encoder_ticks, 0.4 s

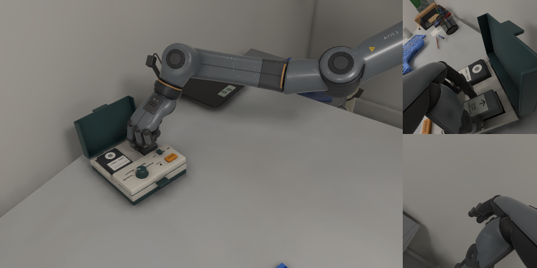R joints 45 35 -13 107 33 -104 32, 633 -222 238, 0 0 -100, 100 0 0, 96, tips 17 -13 122, 29 106 124, 6 107 125, -18 107 121. L joints 39 55 -17 47 23 -74 77, 606 695 50, 10 -2 -99, -8 -100 1, 19, tips 17 -20 124, 25 -65 125, 6 -45 63, -14 -43 56. Torso joints 528. Camera -11 1336 783, 45 -64 -63, -83 -56 -2
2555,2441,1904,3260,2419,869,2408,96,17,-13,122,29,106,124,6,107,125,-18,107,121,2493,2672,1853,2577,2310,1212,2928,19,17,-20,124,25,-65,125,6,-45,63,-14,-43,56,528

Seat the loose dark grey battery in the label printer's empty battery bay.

2556,2440,1903,3258,2418,869,2408,96,17,-13,122,29,106,124,6,107,125,-18,107,121,2493,2665,1849,2566,2308,1223,2932,4,21,-42,119,23,-45,118,6,-45,63,-13,-43,56,528
